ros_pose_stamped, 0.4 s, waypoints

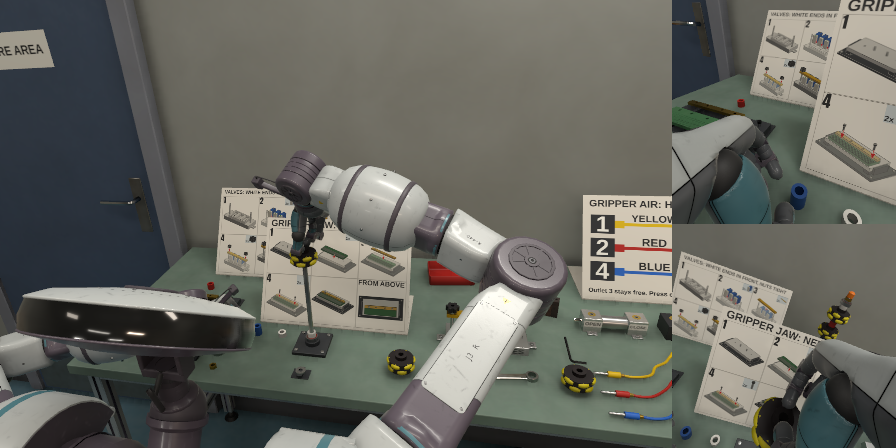R 733 6 285, -4 21 -98, 99 -16 -7, 9, tips 25 36 134, 27 76 136, 9 56 79. L 738 194 32, 34 -43 -83, -79 -62 0, 18, tips 24 -31 133, 26 -85 135, 8 -54 93. Base. Camera -213 -333 798, 88 24 -41, 23 -97 -6
right_pose: {position: {x: 0.7326, y: 0.0060, z: 0.2849}, orientation: {x: -0.758, y: -0.643, z: -0.053, w: 0.091}}
right_gripper: {position: 0.0094}
right_thumb: {thumb_x: 0.0252, thumb_y: 0.0360, thumb_z: 0.1340}
right_index: {index_x: 0.0273, index_y: 0.0758, index_z: 0.1359}
right_middle: {middle_x: 0.0088, middle_y: 0.0559, middle_z: 0.0786}
left_pose: {position: {x: 0.7378, y: 0.1944, z: 0.0325}, orientation: {x: 0.862, y: -0.418, z: 0.259, w: 0.125}}
left_gripper: {position: 0.0177}
left_thumb: {thumb_x: 0.0239, thumb_y: -0.0314, thumb_z: 0.1329}
left_index: {index_x: 0.0255, index_y: -0.0847, index_z: 0.1349}
left_middle: {middle_x: 0.0083, middle_y: -0.0543, middle_z: 0.0931}
base: {forward: 0.0000, left: 0.0000, turn_left: 0.000}

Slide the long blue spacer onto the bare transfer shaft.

right_pose: {position: {x: 0.7328, y: 0.0082, z: 0.2528}, orientation: {x: -0.756, y: -0.637, z: -0.086, w: 0.120}}
right_gripper: {position: 0.0000}
right_thumb: {thumb_x: 0.0255, thumb_y: 0.0470, thumb_z: 0.1280}
right_index: {index_x: 0.0283, index_y: 0.0659, index_z: 0.1309}
right_middle: {middle_x: 0.0088, middle_y: 0.0557, middle_z: 0.0783}
left_pose: {position: {x: 0.7515, y: 0.1803, z: 0.0215}, orientation: {x: 0.862, y: -0.418, z: 0.259, w: 0.125}}
left_gripper: {position: 0.0184}
left_thumb: {thumb_x: 0.0239, thumb_y: -0.0312, thumb_z: 0.1326}
left_index: {index_x: 0.0255, index_y: -0.0849, index_z: 0.1349}
left_middle: {middle_x: 0.0083, middle_y: -0.0544, middle_z: 0.0934}
base: {forward: 0.0000, left: 0.0001, turn_left: 0.000}
